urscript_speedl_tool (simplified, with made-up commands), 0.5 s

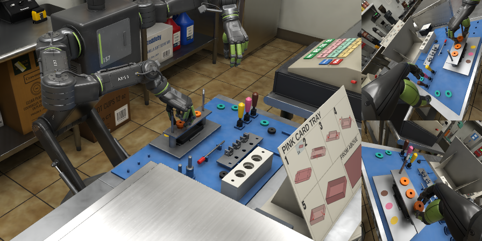R 3 806 1228, 1 100 2, 100 -1 -5, 23, tips 16 27 124, 23 66 125, 5 64 125, -11 43 56, -22 42 51. L 186 688 1469, -1 100 0, -30 0 95, 55, tips 15 -12 125, 24 -82 125, 6 -82 125, -10 -40 66, -21 -39 60. Base. Camera 908, 0 55 84, 100 0 0

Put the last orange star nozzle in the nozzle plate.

right: speedl(in_tool([-0.002, -0.004, 0.014, 0.01, -0.01, 0.00]), a=5)
right: rq_move(235)
right: set_thumb([0.000, 0.000, 0.000])
right: set_index([0.000, 0.000, 0.000])
right: set_middle([0.000, 0.000, 0.000])
right: set_ring([0.000, 0.000, 0.000])
right: set_little([0.000, 0.000, 0.000])
left: speedl(in_tool([0.000, 0.000, 0.000, 0.00, 0.00, 0.00]), a=5)
left: rq_move(108)
left: set_thumb([0.000, 0.000, 0.000])
left: set_index([0.000, 0.000, 0.000])
left: set_middle([0.000, 0.000, 0.000])
left: set_ring([0.000, 0.000, 0.000])
left: set_little([0.000, 0.000, 0.000])
set_base([0.000, 0.000, 0.000])
